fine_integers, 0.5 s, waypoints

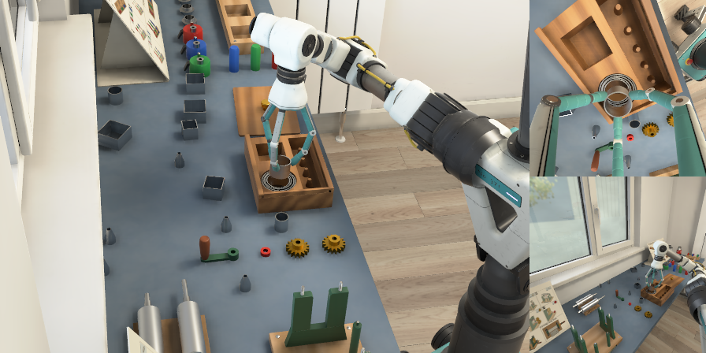R 320 -434 100, 13 9 -99, -9 99 7, 40, tips 0 -26 199, 23 13 199, -24 14 199. Base. Camera 1200 736 1287, -44 -62 -64, -83 56 3
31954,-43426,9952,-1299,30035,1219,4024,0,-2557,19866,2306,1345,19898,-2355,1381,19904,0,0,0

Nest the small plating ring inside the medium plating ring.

31967,-43654,8433,-1294,30096,1228,2580,0,-1459,19572,708,387,19407,-669,418,19410,15,-18,2
